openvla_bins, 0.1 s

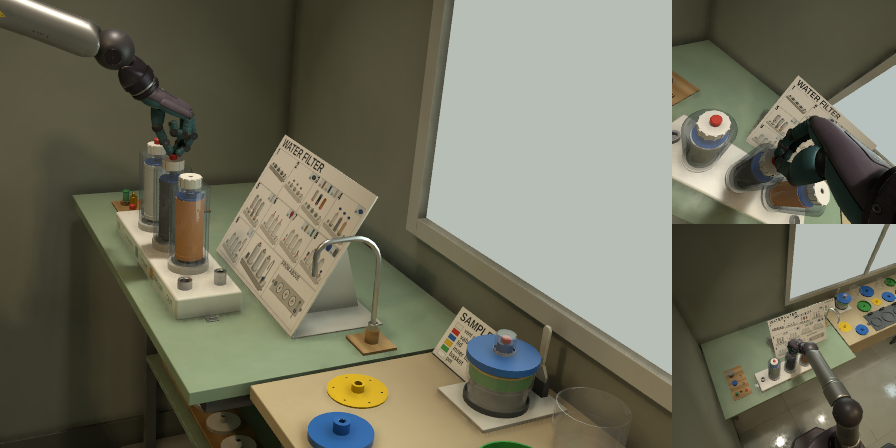R -331 -152 1710, -5 93 37, 89 -12 44, 0, tips 15 41 123, 23 54 124, 6 58 125, -10 40 61, -21 40 55. Base. Camera 744, 8 -93 -35

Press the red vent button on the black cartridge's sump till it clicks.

127 125 128 128 128 128 1 128 128 128 128 128 128 128 128 128 128 128 128 128 128 127 128 128 128
